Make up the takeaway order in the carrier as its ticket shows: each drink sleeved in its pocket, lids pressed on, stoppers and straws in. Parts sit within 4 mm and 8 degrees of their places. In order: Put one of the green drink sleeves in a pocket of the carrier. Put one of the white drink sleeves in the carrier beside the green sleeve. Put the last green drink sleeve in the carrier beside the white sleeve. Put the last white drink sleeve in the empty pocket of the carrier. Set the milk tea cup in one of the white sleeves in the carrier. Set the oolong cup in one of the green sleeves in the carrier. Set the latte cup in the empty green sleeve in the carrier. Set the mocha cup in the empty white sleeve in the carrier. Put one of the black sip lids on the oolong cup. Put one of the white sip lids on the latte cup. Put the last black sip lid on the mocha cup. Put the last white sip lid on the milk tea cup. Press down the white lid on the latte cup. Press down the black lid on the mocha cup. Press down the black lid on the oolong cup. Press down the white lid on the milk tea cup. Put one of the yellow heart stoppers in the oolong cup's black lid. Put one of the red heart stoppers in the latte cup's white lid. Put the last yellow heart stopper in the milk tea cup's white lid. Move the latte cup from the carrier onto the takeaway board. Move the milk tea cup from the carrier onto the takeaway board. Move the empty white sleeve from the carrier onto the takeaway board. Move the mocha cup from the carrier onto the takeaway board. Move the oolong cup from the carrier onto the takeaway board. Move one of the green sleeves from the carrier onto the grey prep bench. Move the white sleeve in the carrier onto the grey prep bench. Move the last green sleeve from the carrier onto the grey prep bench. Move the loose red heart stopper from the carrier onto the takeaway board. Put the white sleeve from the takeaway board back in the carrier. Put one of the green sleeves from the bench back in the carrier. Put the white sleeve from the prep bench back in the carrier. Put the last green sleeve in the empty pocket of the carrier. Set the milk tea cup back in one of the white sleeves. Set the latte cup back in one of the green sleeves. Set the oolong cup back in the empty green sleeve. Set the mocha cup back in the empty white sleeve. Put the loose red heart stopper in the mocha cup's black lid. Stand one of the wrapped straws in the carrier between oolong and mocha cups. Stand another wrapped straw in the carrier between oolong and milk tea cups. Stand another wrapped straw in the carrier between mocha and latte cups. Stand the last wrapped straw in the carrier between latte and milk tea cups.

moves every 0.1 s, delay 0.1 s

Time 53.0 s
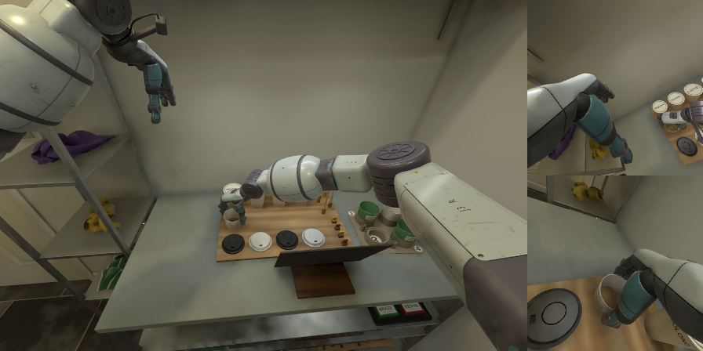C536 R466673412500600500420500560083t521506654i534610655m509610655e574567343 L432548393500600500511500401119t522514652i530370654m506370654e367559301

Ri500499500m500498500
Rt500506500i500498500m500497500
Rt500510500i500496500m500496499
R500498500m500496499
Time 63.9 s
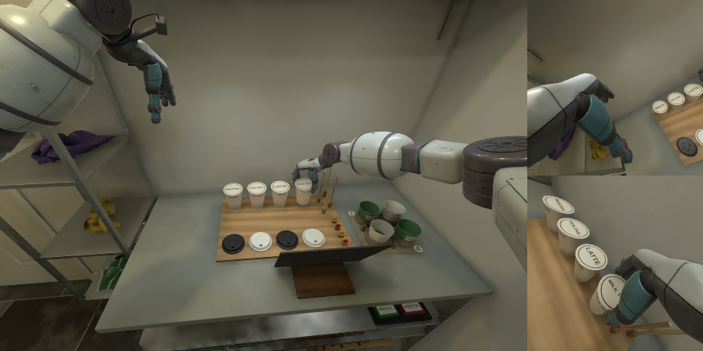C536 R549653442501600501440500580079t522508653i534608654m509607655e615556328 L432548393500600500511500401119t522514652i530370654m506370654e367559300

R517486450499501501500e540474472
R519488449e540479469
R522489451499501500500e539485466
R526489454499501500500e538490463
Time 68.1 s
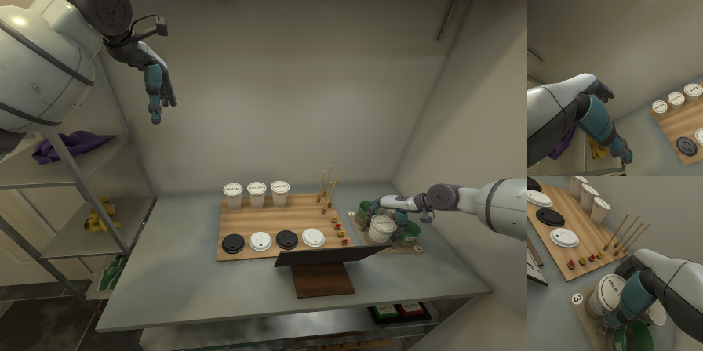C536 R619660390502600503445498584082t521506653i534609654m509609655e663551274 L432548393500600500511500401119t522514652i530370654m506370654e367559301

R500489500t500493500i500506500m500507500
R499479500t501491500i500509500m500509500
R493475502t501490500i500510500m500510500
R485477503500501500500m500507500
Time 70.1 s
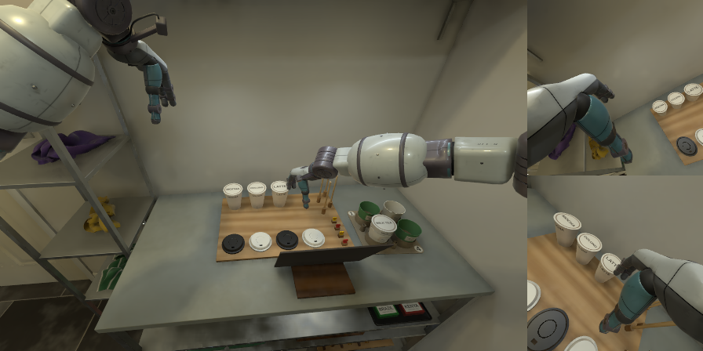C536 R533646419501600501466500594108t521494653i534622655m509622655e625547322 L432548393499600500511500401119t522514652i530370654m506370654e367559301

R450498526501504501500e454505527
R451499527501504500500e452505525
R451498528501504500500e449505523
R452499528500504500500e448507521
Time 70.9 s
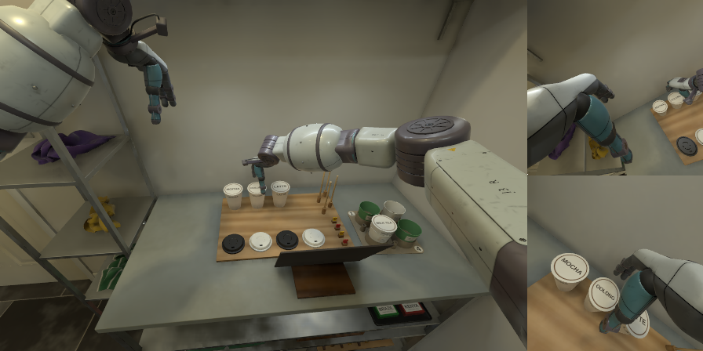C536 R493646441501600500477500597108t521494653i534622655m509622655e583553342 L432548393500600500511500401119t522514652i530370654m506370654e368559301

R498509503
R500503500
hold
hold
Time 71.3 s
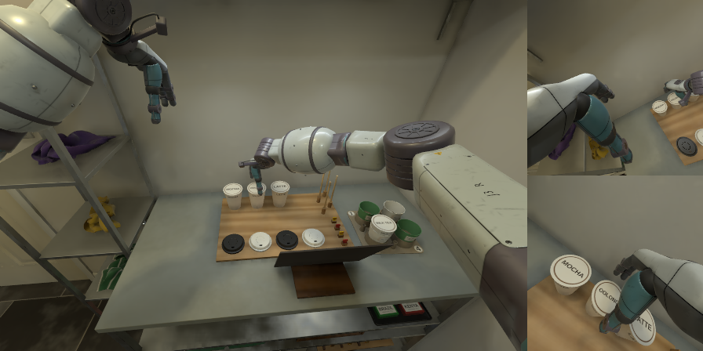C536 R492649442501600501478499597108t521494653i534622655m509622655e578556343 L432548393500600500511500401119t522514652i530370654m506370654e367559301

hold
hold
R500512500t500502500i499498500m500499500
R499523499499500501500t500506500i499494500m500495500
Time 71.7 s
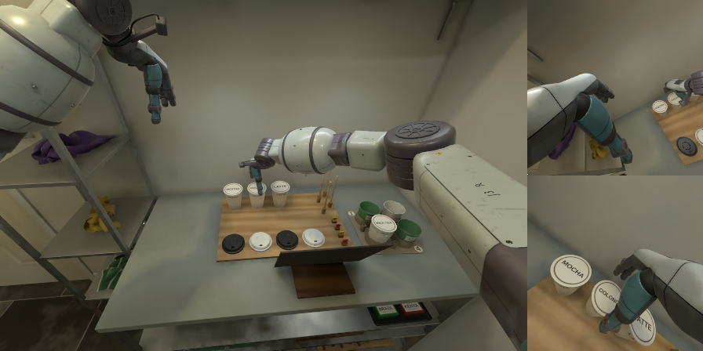C536 R492649442500600501478499597108t521494653i534622655m509622655e579556343 L432548393500600500511500401119t522514652i530370654m506370654e367559301

R499524498t500509500i500491500m500492500
R500514500t500510500i500490500m500490500
R500505501t500511500i500490500m500489500e497500500
Rt500510500i500495500m500489500
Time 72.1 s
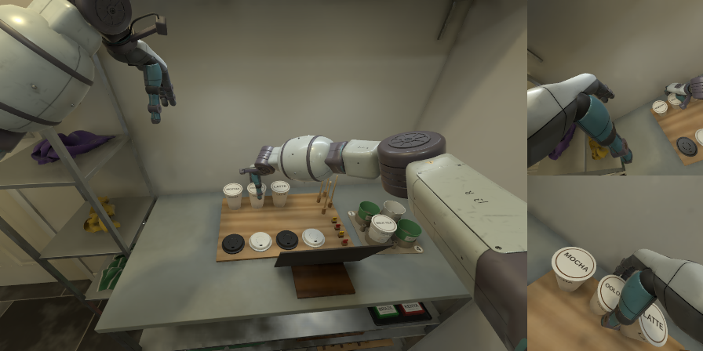C536 R491658442500600500478500597087t521504653i534611655m509612655e577561343 L432548393500600500511500401119t522514652i530370654m506370654e367559301

R500500499t500505500i500495500m500495500
Rt500501500i500499500m500500499
Rt500504500i500497500m500499499
Rt500509500i500496500m500497499
Rt500511500i500495500m500496500
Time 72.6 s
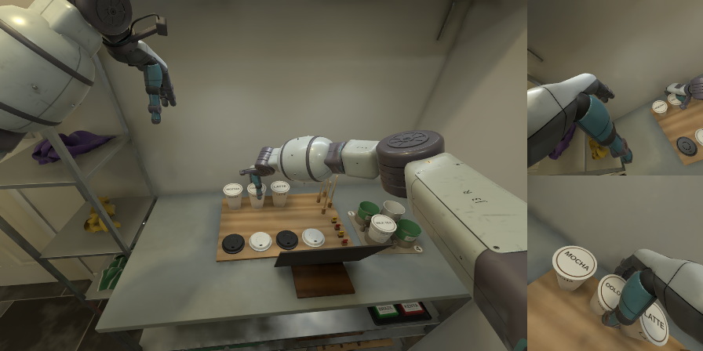C536 R491658442500600500478500597080t521507653i534608654m509607654e577561343 L432548393500600500511500401119t522514652i530370654m506370654e367559301

Rm500496500
Rt501510500i499494500m500494500
R500498500
R500489500
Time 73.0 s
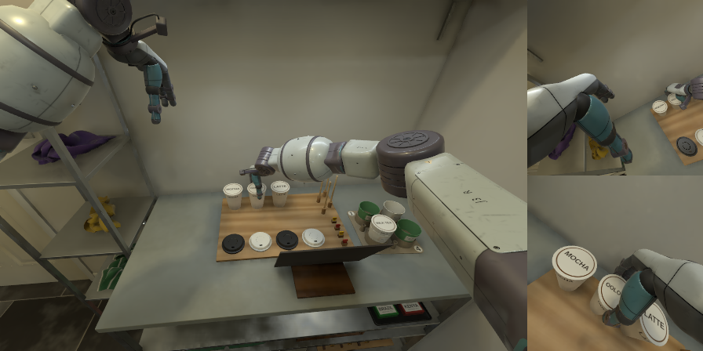C536 R491658442500600500478500597078t521508653i534607654m509607654e577561343 L432548393500600500511500401119t522514652i530370654m506370654e367559301

R500478501
R500462501e508478500
R501451499e510471500
R504448496e514470498
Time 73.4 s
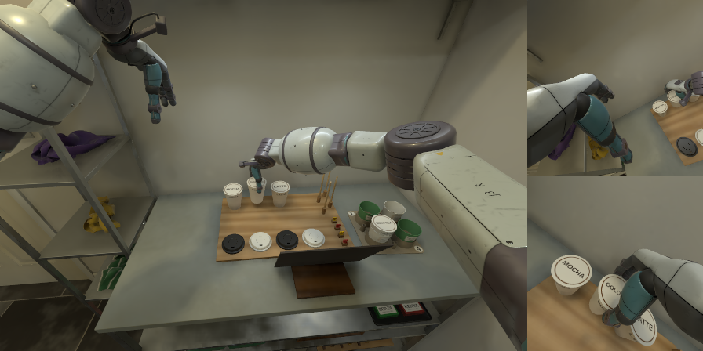C536 R492647442500600500478500597078t522508653i534607654m509607655e579556343 L432548393500600500511500401119t522514652i530370654m506370654e367559301

R510452494e519473496
R524462488500501500500e530477491
R537471483e541480486
R547478479e548484482
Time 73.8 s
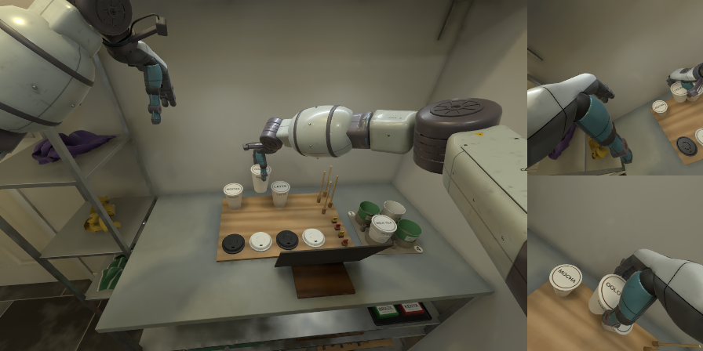C536 R499628438500600501478499598078t522508653i534607654m509607655e589544341 L432548393500600500511500401119t522514652i530370654m506370654e368559301

R551487476e550490479
R552494476499501500500e548494477
R551495477e546495475
R551498477e544497473
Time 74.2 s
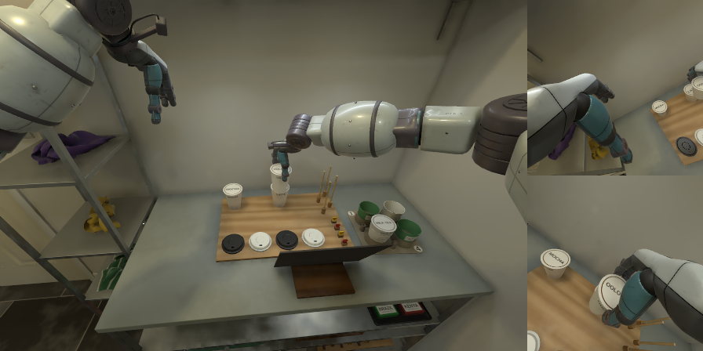C536 R520623428500600502479498598078t522508653i534607654m509607655e610539331 L432548393500600500511500401119t522514652i530370654m506370654e367559301

R552501477e543500471
R553501478499501500500e541500469
R553502478e538501468
R553502479e537502466
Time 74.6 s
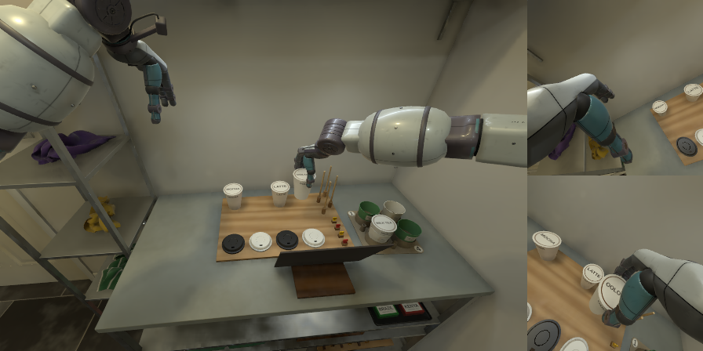C536 R543623419500600501480499598078t522508653i534607654m509607655e629538318 L432548393500600500511500401119t522514652i530370654m506370654e367559301

R552501480499501500500e535503466
R552502481e533503465
R553501482e530504464
R553499483e527503464
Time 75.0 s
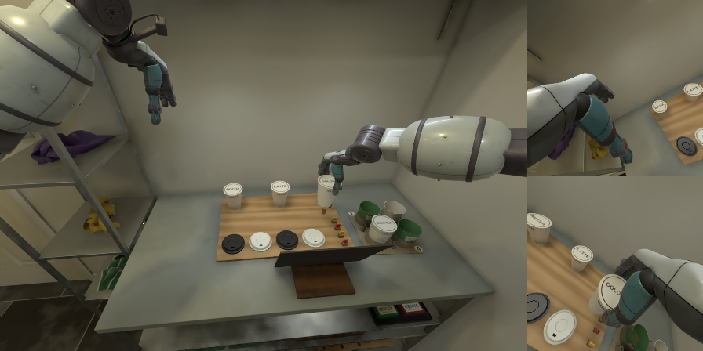C536 R567624410500600501481499598078t522508653i534607654m509607655e645539303 L432548393500600500511500401119t522514652i530370654m506370654e367559301

R553501483500501500500e526504462
R554503483e523506464
R554500485
R554501486499501499500
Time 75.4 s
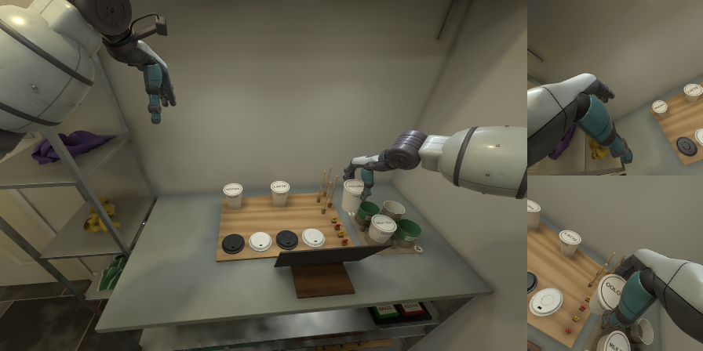C536 R590625403500600501482499598078t522508653i534607654m509607655e657542286 L432548393500600500511500401119t522514652i530370654m506370654e367559301

R554501486
R554501487t499510500
R554500488500501500500
R554501488
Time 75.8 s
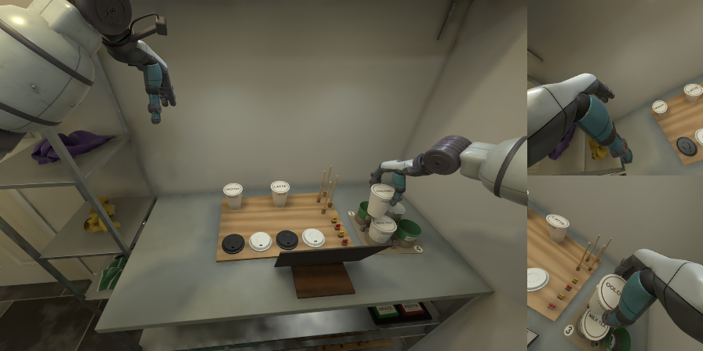C536 R614626397501600500483500598078t521508653i534607654m509607655e665545271 L432548393500600500511500401119t522514652i530370654m506370654e367559301

R554502488500501500500
R553503489
R549506490
R536514492500501499500
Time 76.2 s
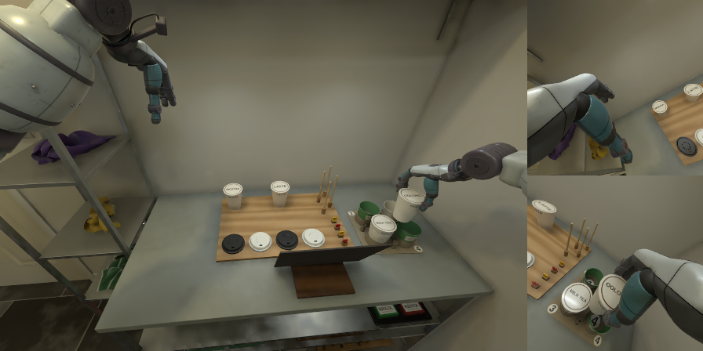C536 R638627392501600501484500599078t521508653i534607654m509607655e669548259 L432548393500600500511500401119t522514652i530370654m506370654e367559301

R523519495
R510519498
R503516500
R499508500
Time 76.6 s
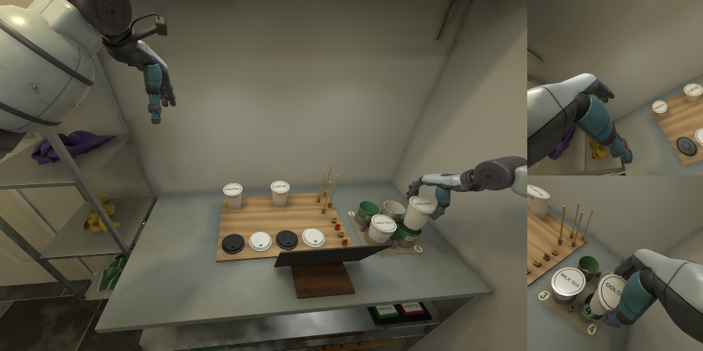C536 R647636390501600501484500599078t521508653i534607654m509607655e669549256 L432548393500600500511500401119t522514652i530370654m506370654e367559301

R499502500
hold
Rt501510500
hold
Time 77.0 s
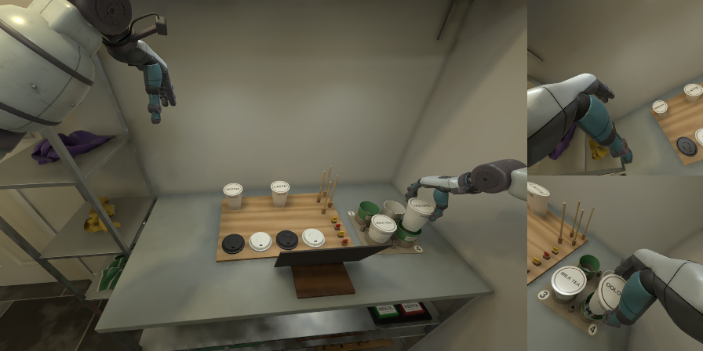C536 R647637390502600501484500599078t521508653i534607654m509607655e669549257 L432548393500600500511500401119t522514652i530370654m506370654e367559301

hold
R499510500501500500500
R499522499502499500500e499499505
R500531499
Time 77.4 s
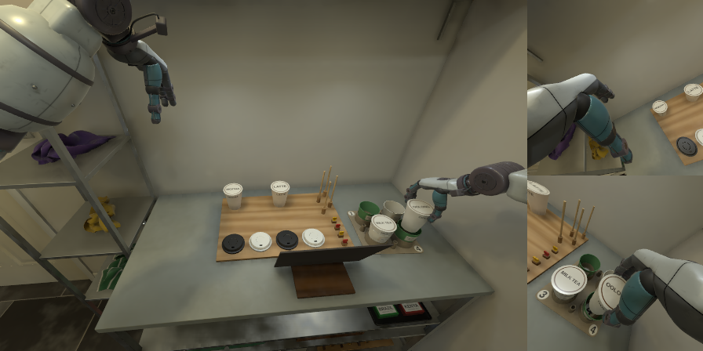C536 R647639390502600501484499599078t521508653i534607654m509607655e669549257 L432548393500600500511500401119t522514652i530370654m506370654e367559301

R501531501
R500533499
R500527499
R500519500
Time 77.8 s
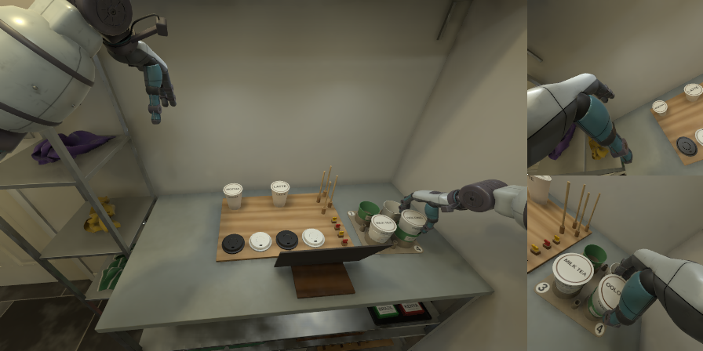C536 R647655390502600502483498599078t521508653i534607654m509607655e668550262 L432548393500600500511500401119t522514652i530370654m506370654e367559301

R499513500
R500506499
hold
hold
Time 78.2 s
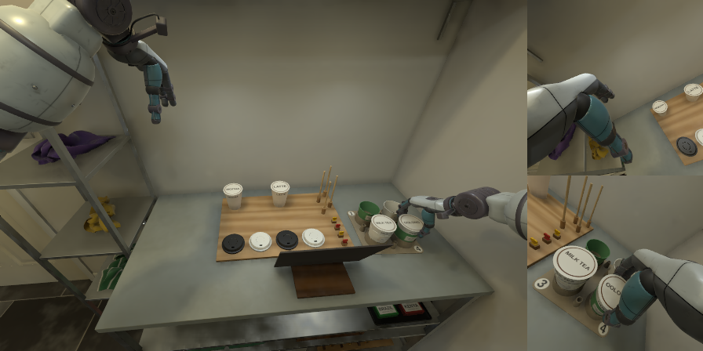C536 R647660390502600502483498599078t521508653i534607654m509607655e667551265 L432548393500600500511500401119t522514652i530370654m506370654e367559301

hold
R500500500t501505500i500497500m500497500
R500501500t500499500i500499500m500499500
Ri500501500m500501500
hold
Rt500499500i500501500m500501500
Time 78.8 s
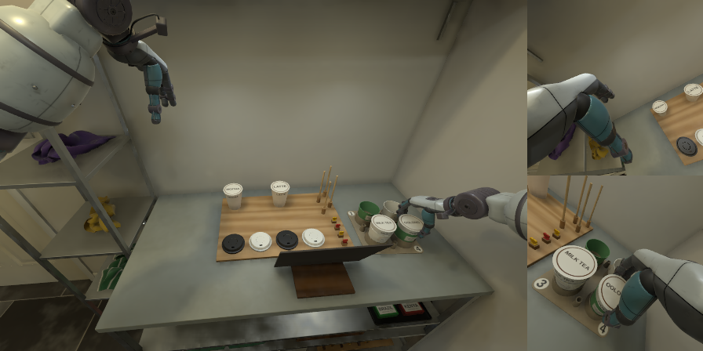C536 R647660391502600502484498599081t521507653i534609654m509608655e667552265 L432548393500600500511500401119t522514652i530370654m506370654e367559301

R500498500i500501500m500501500
R500489500t500495500i500505500m500505500
R498479500t500493500i500509500m500510500
R493474500t500490500i500512499m500514499
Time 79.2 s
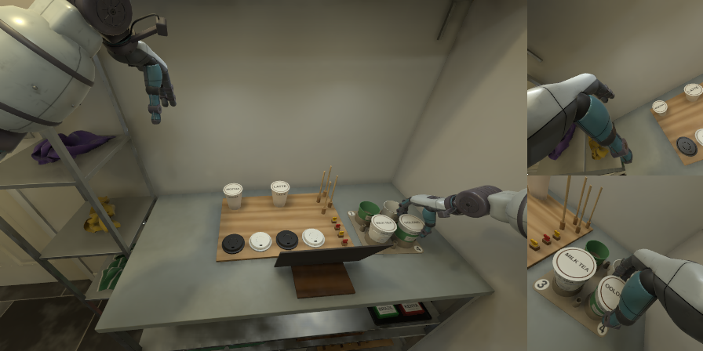C536 R647657390502600502484498599088t521504653i534612654m509612655e667551264 L432548393500600500511500401119t522514652i530370654m506370654e367559301

R485477498500499500500t500491500i500509500
R470484498500497500500i500504500m500504500
R456491499500495500500e498496507
R448496500499494500500
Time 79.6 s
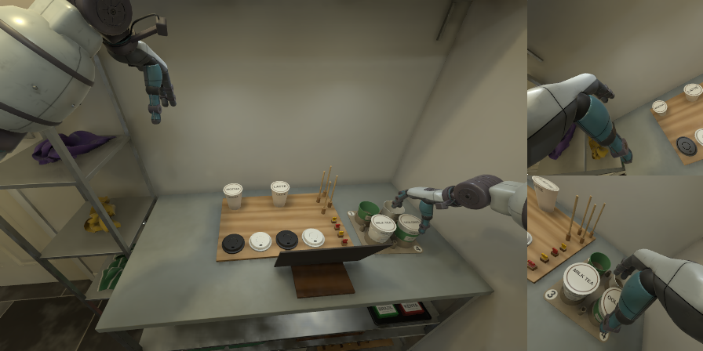C536 R637649390502600503481498598109t521493653i534623654m509623654e668550261 L432548393500600500511500401119t522514652i530370654m506370654e367559301

R446497500499494500500
R444499500499494500500
R445499501500494500500t500501500
R445498504500494501500e490495526
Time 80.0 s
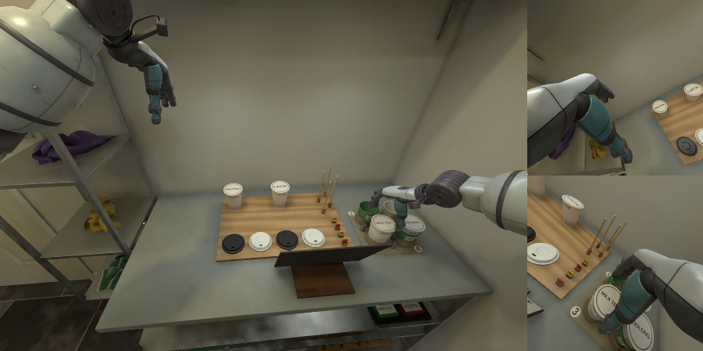C536 R613648390502600502472499596109t521493653i534622654m509622655e666549267 L432548394500600500511500401119t522514652i530370654m506370654e367559301

R446498506499494501500
R446497510500494500500
R446498513500494500500
R447498516500493501500e479496538
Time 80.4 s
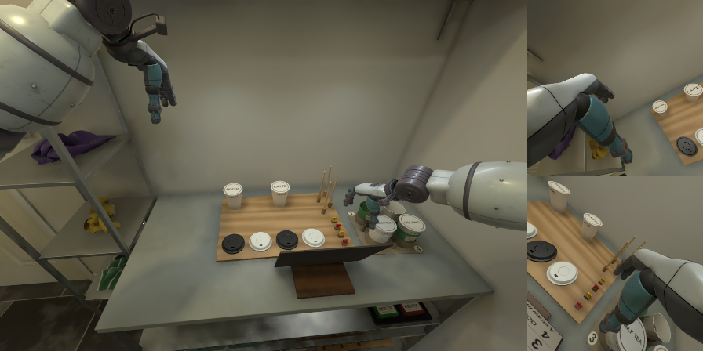C536 R589647393502600502463499593108t521494653i534622654m509622655e661548280 L432548393500600500511500401119t522514652i530370654m506370654e367559301

R448499518499493501500e476495539
R450498522500494500500e473497540
R452498526500494500500e470497540
R454499528500494500500e467498540
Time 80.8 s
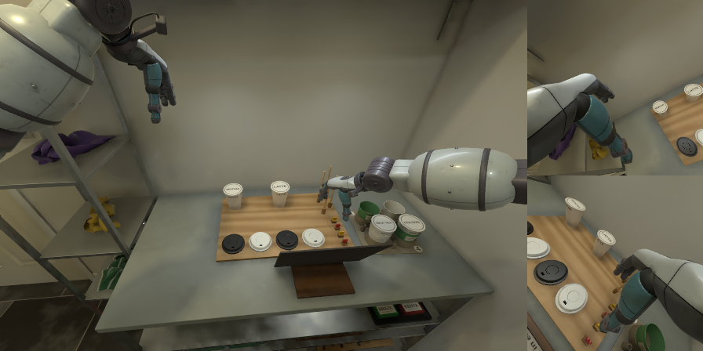C536 R567646402501600501454499589108t521494653i534622654m509622655e650546297 L432547393499600500511500401119t522514652i530370654m506370654e367559301

R454497532500494500500e465499539
R456498534500494500500e463500538
R459499535500494501500e462502535
R460497538501494501500e460503533
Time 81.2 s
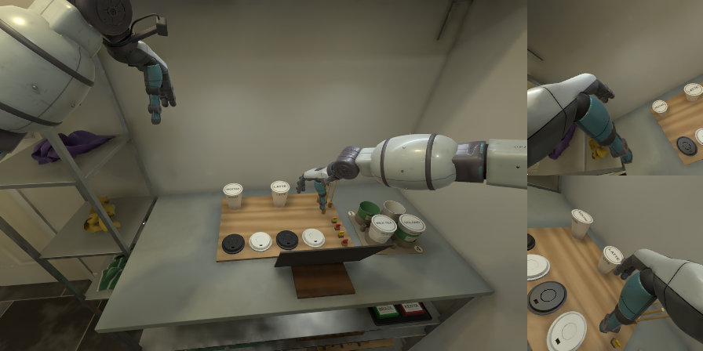C536 R547646415501600500446501584108t521494653i534622654m509622655e634545314 L432548393499600500511500401119t522514652i530370654m506370654e367559301

R461497539501494500500e458506531
R462500539500494500500e456512530
R464500540501495500500e456515526
R468503537501495500500e458517522
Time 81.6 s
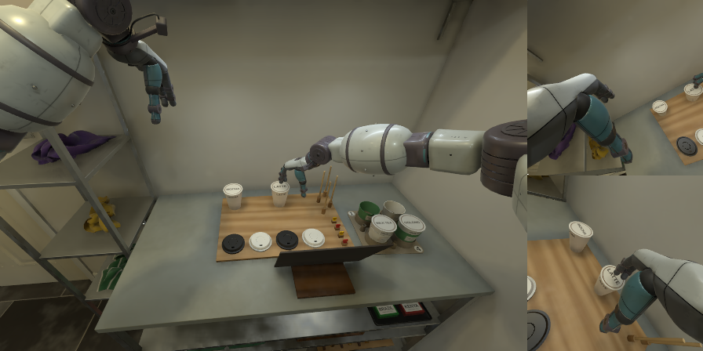C536 R530644433500600500439501579108t521494653i534622654m509622655e616548329 L432548393499600500511500401119t522514652i530370654m506370654e367559301

R474506531501496500500e462518518
R484511519501498500500e474516511
R493511510501499500500e486511505
R499507504
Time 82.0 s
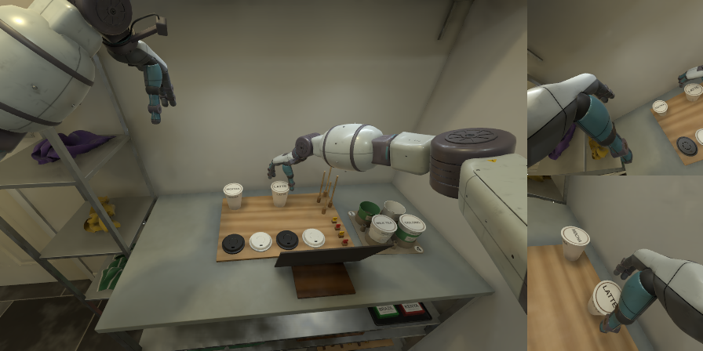C536 R520648443500600499435501576108t521494653i534622654m509622655e600556336 L432548393500600500511500401119t522514652i530370654m506370654e368559301

hold
hold
hold
hold
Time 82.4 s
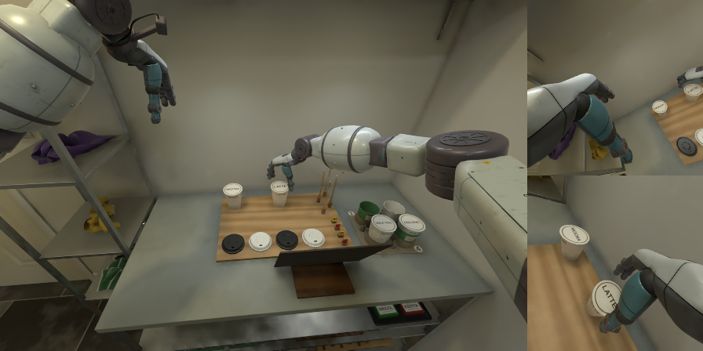C536 R519649444500600500435500576108t521494653i534622654m509622655e598558337 L432547393500600500511500401119t522514652i530370654m506370654e367559301

hold
hold
R500512499t500505500i500495500m500497500
R500523499t500508500i500492500m500493500
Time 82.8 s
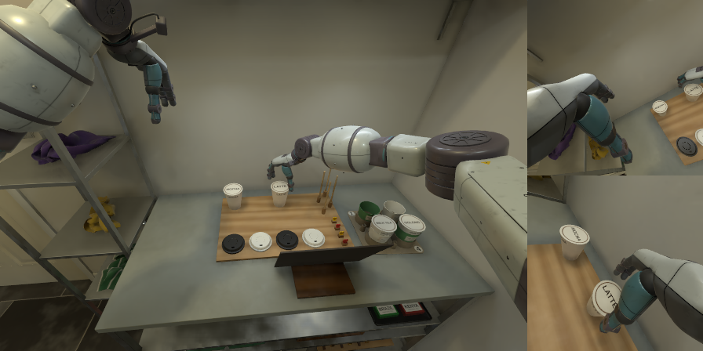C536 R519649444500600500435500576107t521494653i534622654m509622655e598558337 L432548393500600500511500401119t522514652i530370654m506370654e367559301

R500524499t500511500i500490500m500490500
R500514501501500500500t500511500i500490500m500489500
R500506501t500506500i500489500m500489500
Rt500505500i500494500m500495500
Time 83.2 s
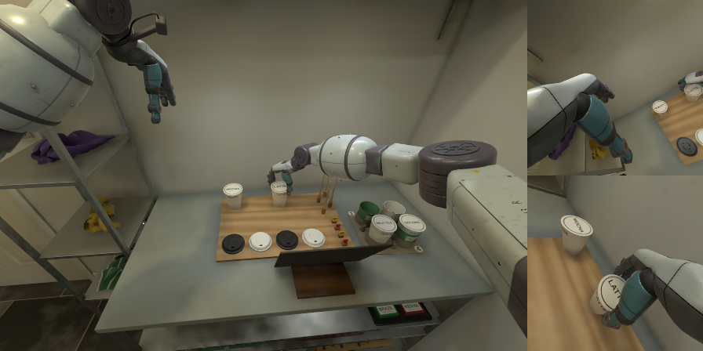C536 R520658444500600500435500576083t521507653i534610654m509611655e597563337 L432548393500600500511500401119t522514652i530370654m506370654e367559301

Rt500499500i500499500m500499500
Rt501505501i500498501
Rt501509501i499496501m500497500
Rt501512500i499494500m500496499
hold
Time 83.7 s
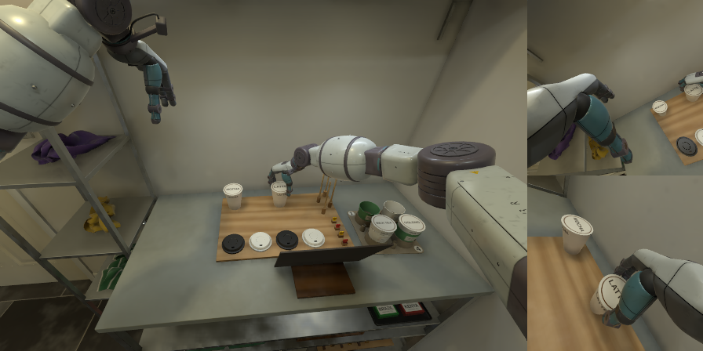C536 R520658444500600501435500576080t521507653i534608655m509608655e596563337 L432548393500600500511500401119t522514652i530370654m506370654e367559301

hold
Rt500509500m500496500
R500498500
R501490499e503491500
R503480496e509484498
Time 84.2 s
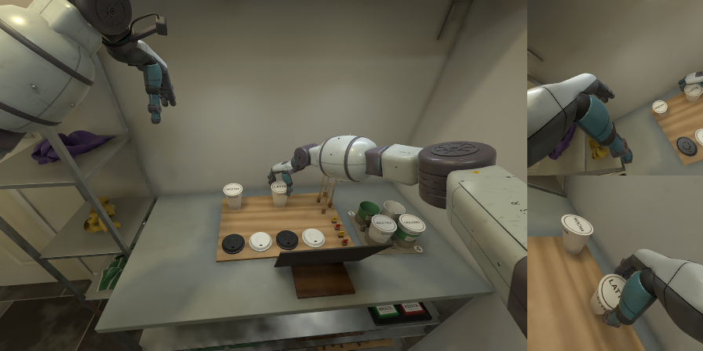C536 R520658444501600500435500576079t521509653i534608654m509608654e597563337 L432548393500600500511500401119t522514652i530370654m506370654e367559301

R512472486e524477492
R523472474e537475485
R533477466500501500500e546476479
R537481462e548479474
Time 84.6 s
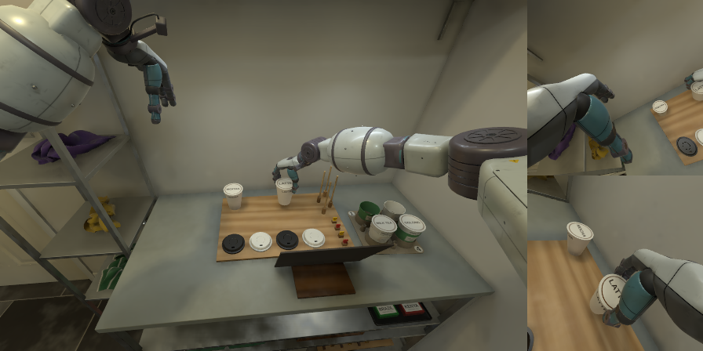C536 R527647436501600501435500576079t521509653i534608654m509608655e607554333 L432548393500600500511500401119t522514652i530370654m506370654e368559301

R540487461499501500500e547484471
R541487464e545487468
R543489466498501500500e542491467
R545488469499501500500e540494465
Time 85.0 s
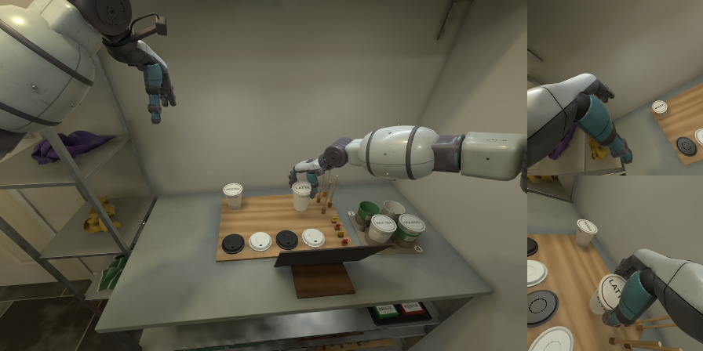C536 R544642420501600502436499577079t521509653i534608654m509608655e627546321 L432548393500600500511500401119t522514652i530370654m506370654e367559301

R548489474499501500500e537496464
R550488479499502500500e534497465
R552488485e529499467
R554490491499501500500e525501469
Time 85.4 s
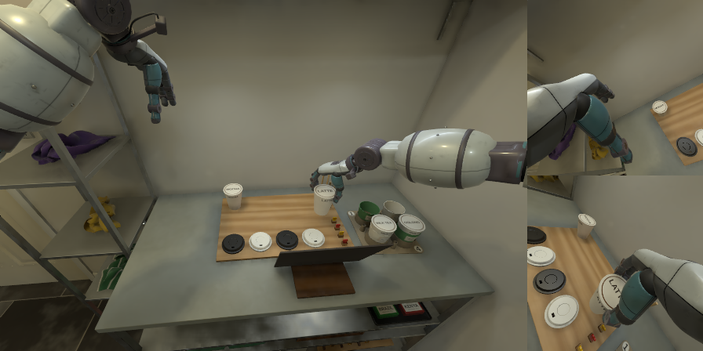C536 R565637410501600501438500578079t521509653i534608654m509608655e643544305 L432548393500600500511500401119t522514652i530370654m506370654e367559301

R554487499e520500473
R554489502499501500500e515502479
R554490506499502500500e512503483
R554489511e508502488
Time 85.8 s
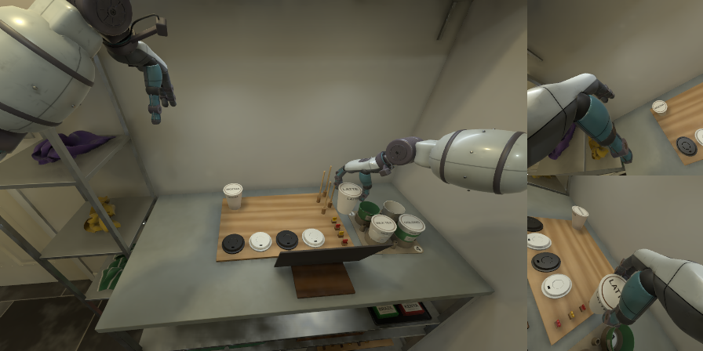C536 R589632409501600500439500579079t521509653i534608654m509608655e653545293 L432548393500600500511500401119t522514652i530370654m506370654e367559301

R553493513500501499500e504503494
R551497515500501499500e501504498
R543505513e499506502
R533512510500501500500e498507504
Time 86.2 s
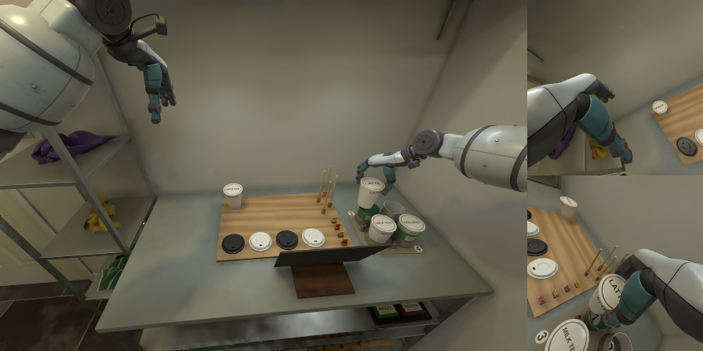C536 R611630415501600500440500580079t521509653i534608654m509608655e655547290 L432548393500600500511500401119t522514652i530370654m506370654e367559301

R518515506
R507512503
R501508500
hold
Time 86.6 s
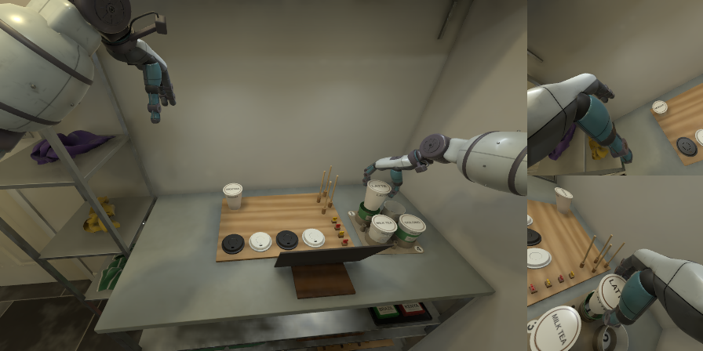C536 R618637417501600500441500580079t521509653i534608654m509608655e654549291 L432547393500600500511500401119t522514652i530370654m506370654e367559301

hold
hold
hold
R498511500501501499500
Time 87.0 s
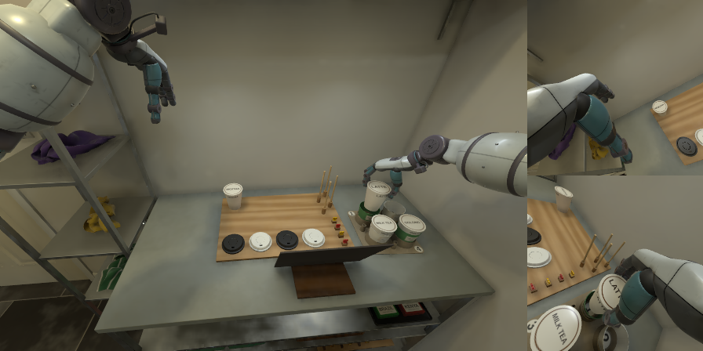C536 R618637417501600500441500581079t521509653i534608654m509608655e654550291 L432547393500600500511500401119t522514652i530370654m506370654e367559301

R497523501502501498500
R498532500502500498500
R500533500
R501532500e494511507
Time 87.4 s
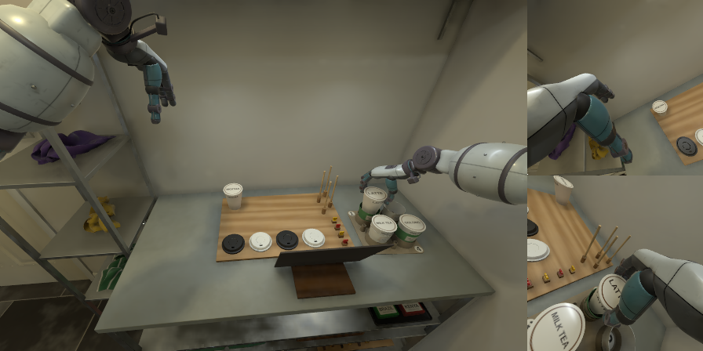C536 R618648417503600502441500581079t521509653i534608654m509608655e653553292 L432547393500600500511500401119t522514652i530370654m506370654e367559301

R500527500e494509507
R499519500e496508505
R500515498e498507502
R500506500e499503501
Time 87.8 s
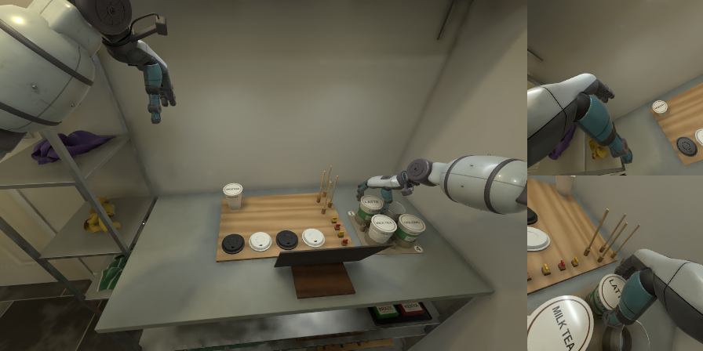C536 R618659417503600502441500581079t521509653i534608654m509608655e651558295 L432548393500600500511500401119t522514652i530370654m506370654e367559301

Re499500500
hold
hold
R499501499t500507500i500496500m500497500
